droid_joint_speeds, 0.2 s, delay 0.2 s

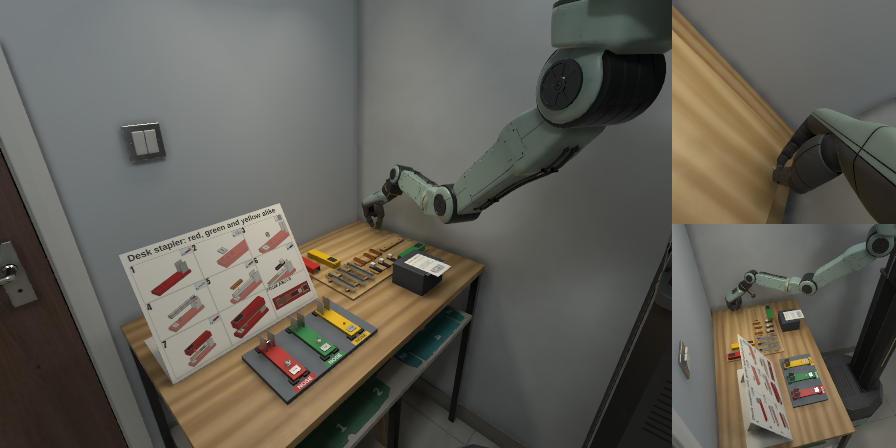R joints 31 40 53 16 -57 -41, 752 -343 829, 3 -17 -98, 100 4 2, 0, tips 19 43 149, 22 69 151, 8 52 83, -13 48 73. Torso joints 647. Base. Camera -30 630 1383, 66 -63 -41, -70 -71 -2

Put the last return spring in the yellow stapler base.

[-0.09, -0.46, 0.89, 0.19, -0.56, -0.31, 1.00, 0.000, 0.006, -0.004, 0.001, -0.007, -0.004, 0.000, 0.000, 0.000, 0.000, 0.000, 0.000, 0.000, 0.000, 0.000, 0.00]
